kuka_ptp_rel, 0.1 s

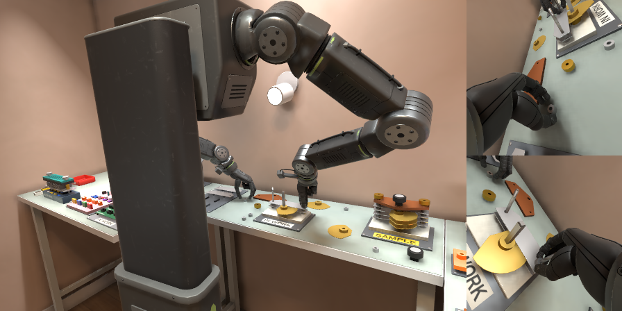R joints 27 51 -78 111 2 -51 70, 393 -160 54, 0 0 -100, 97 25 0, 7, tips 13 30 104, 20 50 104, 5 49 105, -8 36 48, -19 34 44. L joints 44 34 -83 74 84 -30 -43, 479 105 22, 0 0 -100, -38 93 0, 26, tips 13 -20 104, 19 -58 105, 5 -59 105, -9 -34 56, -18 -33 50. Torso joints 882. Base. Camera -497 -403 425, 85 48 -20, 47 -88 -8

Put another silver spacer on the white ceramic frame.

R: GRIP(0.0)
L: PTP_REL {A1 -0.15, A2 -0.18, A3 0.04, A4 -0.30, A5 0.12, A6 0.10, A7 -0.28}
L: GRIP(14.7)
L: SET_thumb({thumb_x -0.1, thumb_y -5.5, thumb_z 0.0})
L: SET_index({index_x 0.0, index_y 5.5, index_z 0.0})
L: SET_middle({middle_x 0.0, middle_y 5.5, middle_z 0.0})
